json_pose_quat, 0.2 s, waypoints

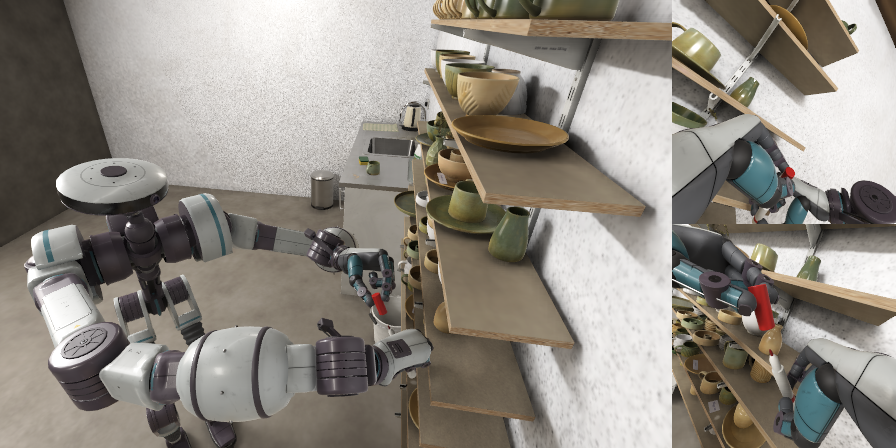R 834 369 2, -11 39 -92, 27 90 35, 1, tips 24 42 132, 27 72 135, 9 56 79. L 738 353 135, 85 -50 -18, -52 -73 -44, 3, tips 23 -41 153, 24 -73 155, 9 -56 78. Camera 1139 -61 641, -69 52 -50, 59 81 2
{"right": {"position": [0.834, 0.369, 0.002], "rotation": [0.079, -0.123, -0.971, -0.189], "gripper": 0.001, "thumb": [0.024, 0.042, 0.132], "index": [0.027, 0.072, 0.135], "middle": [0.009, 0.056, 0.079]}, "left": {"position": [0.738, 0.353, 0.135], "rotation": [0.021, 0.673, -0.367, 0.642], "gripper": 0.003, "thumb": [0.023, -0.041, 0.153], "index": [0.024, -0.073, 0.155], "middle": [0.009, -0.056, 0.078]}}

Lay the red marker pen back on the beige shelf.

{"right": {"position": [0.837, 0.367, 0.007], "rotation": [0.035, -0.115, -0.975, -0.188], "gripper": 0.000, "thumb": [0.026, 0.055, 0.127], "index": [0.030, 0.058, 0.128], "middle": [0.009, 0.056, 0.078]}, "left": {"position": [0.722, 0.381, 0.133], "rotation": [0.016, 0.700, -0.328, 0.634], "gripper": 0.000, "thumb": [0.026, -0.053, 0.150], "index": [0.026, -0.061, 0.151]}}
